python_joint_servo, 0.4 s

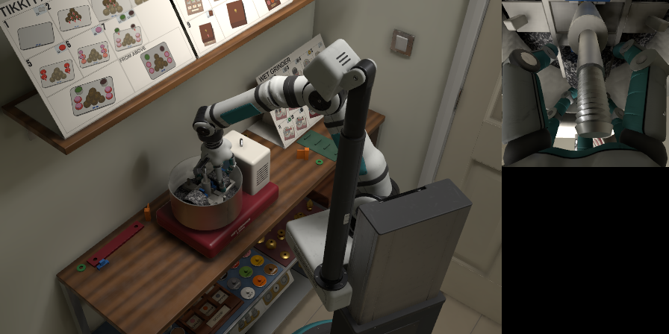R joints -43 22 105 -18 56 72, 475 300 1026, 15 -21 -97, 93 -30 21, 57, tips 0 -73 147, 71 -23 146, 11 12 150, 12 -17 93, -13 -6 149. Torso joints 701. Base. Camera -821 722 2286, 68 -28 -68, -37 -93 0
arm.servo_j([-0.749, 0.379, 1.837, -0.312, 0.980, 1.263])
arm.gripper.move(0.057)
arm.move_thumb(0.000, -0.073, 0.147)
arm.move_index(0.071, -0.023, 0.146)
arm.move_middle(0.011, 0.012, 0.150)
arm.move_ring(0.012, -0.017, 0.093)
arm.move_little(-0.013, -0.006, 0.149)
torso.move(0.701)
base.move(0.000, 0.000, 0.000)

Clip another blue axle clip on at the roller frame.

arm.servo_j([-0.750, 0.374, 1.844, -0.302, 1.002, 1.344])
arm.gripper.move(0.042)
arm.move_thumb(0.000, -0.074, 0.147)
arm.move_middle(0.002, 0.005, 0.145)
arm.move_ring(0.012, -0.017, 0.094)
arm.move_little(-0.003, 0.000, 0.144)
